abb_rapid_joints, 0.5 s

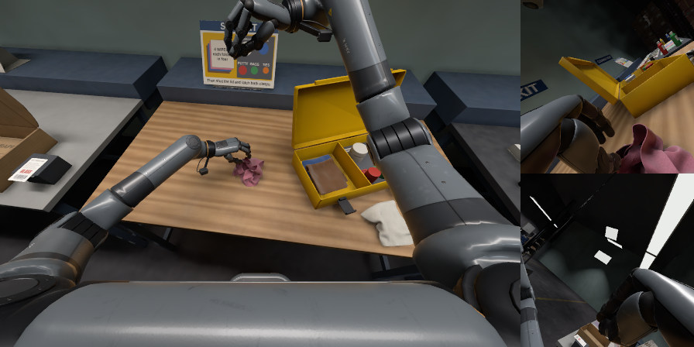R joints 68 25 -16 71 124 -83 -50, 574 59 494, -23 70 -68, -21 64 74, 0, tips 14 38 123, 24 48 124, 6 50 124, -13 41 62. L joints 26 44 -36 95 100 -38 -54, 590 70 97, 18 -47 -87, -36 79 -50, 24, tips 17 -27 124, 25 -67 125, 6 -67 125, -13 -40 67. Torso joints 711. Base. Head 0 55. Camera 122 0 655, 57 0 -82, 0 -100 0
T_ROB_R: MoveAbsJ [68.5,25.1,-15.7,70.6,123.8,-83.2,-50.1], vmax, fine, tool0;
T_ROB_R: g_MoveTo 0.0;
T_ROB_R: Set_thumb [14.2,38.5,122.7];
T_ROB_R: Set_index [23.6,48.1,124.0];
T_ROB_R: Set_middle [5.6,50.0,124.0];
T_ROB_R: Set_ring [-13.3,40.8,61.8];
T_ROB_L: MoveAbsJ [26.5,44.1,-36.0,94.7,100.4,-38.1,-54.1], vmax, fine, tool0;
T_ROB_L: g_MoveTo 23.9;
T_ROB_L: Set_thumb [16.9,-26.8,123.8];
T_ROB_L: Set_index [25.4,-67.2,124.7];
T_ROB_L: Set_middle [5.6,-67.2,124.7];
T_ROB_L: Set_ring [-13.1,-40.3,67.0];
Set_torso [711.0];
Set_base [0.0,0.0,0.0];
Set_head [0.1,55.1];

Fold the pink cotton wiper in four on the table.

T_ROB_R: Set_thumb [15.2,40.7,122.0];
T_ROB_R: Set_index [23.6,51.4,124.2];
T_ROB_R: Set_middle [5.6,49.2,124.2];
T_ROB_R: Set_ring [-13.2,40.8,61.7];
T_ROB_L: MoveAbsJ [28.0,41.2,-37.3,91.7,99.2,-37.8,-56.3], vmax, fine, tool0;
T_ROB_L: g_MoveTo 24.1;
T_ROB_L: Set_thumb [17.0,-26.6,123.8];
T_ROB_L: Set_index [24.9,-66.8,125.3];
T_ROB_L: Set_middle [5.6,-67.1,124.7];
T_ROB_L: Set_ring [-13.1,-40.3,67.6];
